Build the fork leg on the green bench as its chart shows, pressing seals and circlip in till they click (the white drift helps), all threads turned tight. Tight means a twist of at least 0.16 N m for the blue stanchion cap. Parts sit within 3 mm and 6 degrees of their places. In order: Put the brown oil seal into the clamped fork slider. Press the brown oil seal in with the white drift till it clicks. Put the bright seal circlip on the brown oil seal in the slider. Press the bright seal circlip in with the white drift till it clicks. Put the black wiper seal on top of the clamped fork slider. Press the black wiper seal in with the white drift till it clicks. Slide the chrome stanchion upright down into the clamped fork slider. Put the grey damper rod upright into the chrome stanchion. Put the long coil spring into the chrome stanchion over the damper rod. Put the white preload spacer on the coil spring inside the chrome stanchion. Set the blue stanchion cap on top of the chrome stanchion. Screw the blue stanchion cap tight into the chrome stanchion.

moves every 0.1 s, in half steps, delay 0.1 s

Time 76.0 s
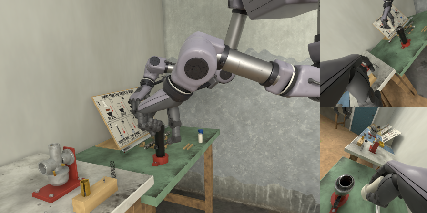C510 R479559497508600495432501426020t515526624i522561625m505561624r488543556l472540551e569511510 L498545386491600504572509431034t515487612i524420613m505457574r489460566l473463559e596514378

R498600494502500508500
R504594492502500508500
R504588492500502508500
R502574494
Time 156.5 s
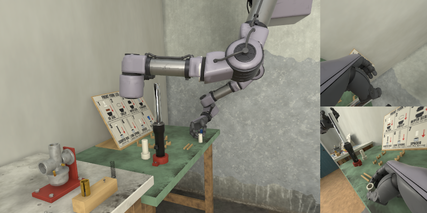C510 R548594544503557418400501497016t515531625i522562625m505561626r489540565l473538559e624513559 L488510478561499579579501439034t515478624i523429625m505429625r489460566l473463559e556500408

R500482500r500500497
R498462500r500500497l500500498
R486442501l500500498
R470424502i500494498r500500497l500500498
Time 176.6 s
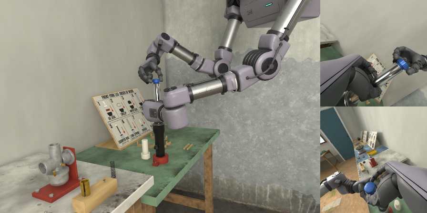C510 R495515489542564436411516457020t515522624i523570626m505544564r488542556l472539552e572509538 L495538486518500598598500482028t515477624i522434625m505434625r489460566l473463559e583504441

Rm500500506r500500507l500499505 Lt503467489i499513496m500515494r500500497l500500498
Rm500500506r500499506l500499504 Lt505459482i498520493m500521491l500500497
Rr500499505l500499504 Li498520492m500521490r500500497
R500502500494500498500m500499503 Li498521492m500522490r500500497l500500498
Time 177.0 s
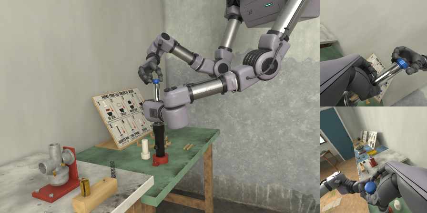C510 R495515489542564436411516457020t515522624i523571626m505544573r489540564l473538558e572509538 L495538486518500598598500482023t515472624i522435625m505435625r489460563l473463557e583504441

R498504502486496491500m500500502 Ll500500498
R496506506479494485500m500500501 Lt505461482r500500497l500500498
R492506506473492482500
R494508504469492480500 Lr500499497l500499498
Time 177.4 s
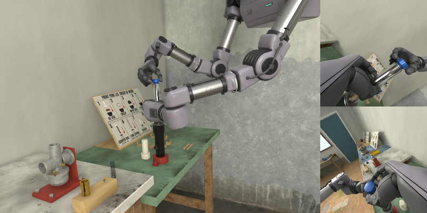C510 R494515490550550430414518451020t515522624i523571626m505544574r489540566l473538559e570508546 L495538486518500598598500482023t515473624i522435625m505435625r489460559l473463554e583504441

R494508504469492478500
R494508506469492478500
R494508506469492480500 Lr500499498l500499498
R496508504471492480500
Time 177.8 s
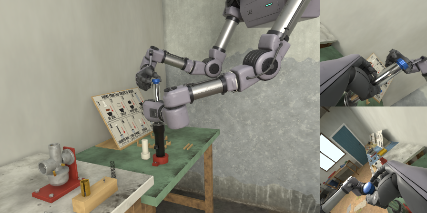C510 R493516490561525425421518442020t515522624i523571626m505544574r489540566l473538559e564506553 L495538486518500598598500482023t515473624i522435625m505435625r488459557l473461553e583504441

R496508502475494483500
R488504497483496489500
R475502489 Lr500499500l500499499
R484500473
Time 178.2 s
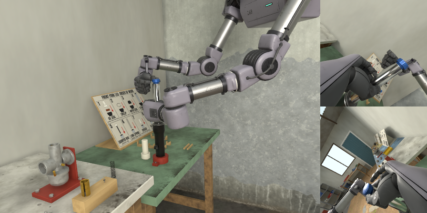C510 R491517490565509425424517437021t514521624i523571626m505544574r489540566l473538559e559503553 L495538486518500598598500482023t515472624i522435625m505435625r488458556l472461551e583504441

R512500459t501501500i500499500
R532502462t502506500
R527500480t503512500
R524498509t503513499
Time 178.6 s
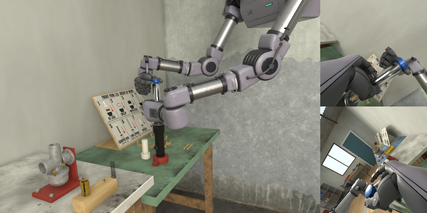C510 R495517484565509425424517437026t514517625i523570626m505544574r489540566l473538559e562505549 L495538485518500598598500482023t514473624i522435625m505435625r488457556l472460550e583504441

R534500532t502511499
R525502546500500498500t502508499
R491502550t500499500
R470500540t499496501
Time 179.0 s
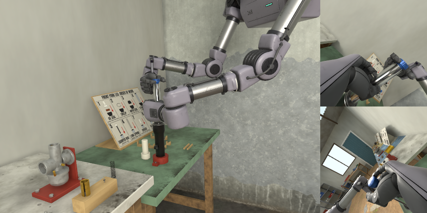C510 R498517491565509425424518437020t516527624i523580627m505544574r489540566l473538559e566506557 L495538486518500598598500482023t514473624i522435625m505435626r488457556l472460550e583504442

R475500519t499495500i499488498
R479502489t499497500i499489498 L500500498
R466502466i499492498
R475500454i500498499
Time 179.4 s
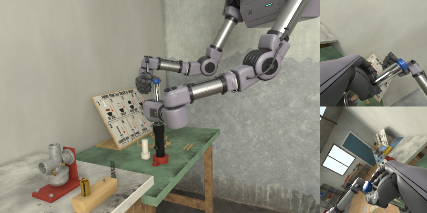C510 R491517491565509425424518437018t515522624i522568625m505544574r489540566l473538559e559503554 L495538486518500598598500482023t514473624i522435625m505435625r488457556l472460550e583504441

R509498450i500502500
R532500460i500504501 L502500502500498500500
R527500478t503511500
R524498509t503513499
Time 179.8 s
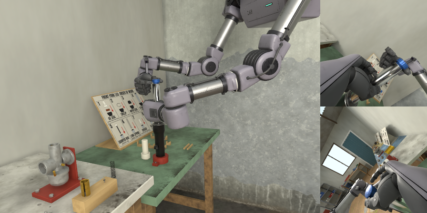C510 R495517484565509425425518437026t514516625i523570625m505544574r489540566l473538559e562505549 L495538485517500599599500483023t514473624i522435625m505435625r488457556l472460550e584504441

R534500534t503512499
R525502546t501506499
R491502550t500499500 Lt506460481
R470500540t499496500
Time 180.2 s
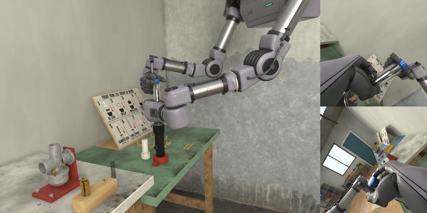C510 R498517491565509425424518437021t516526624i523580627m505544574r489540566l473538559e566506556 L495538486517500599599500483023t514473624i522435625m505435626r488457556l472460550e584504442

R475500519i499489499
R479502487i499489498 L500500498
R466502466i499492499
R474500456i500498500
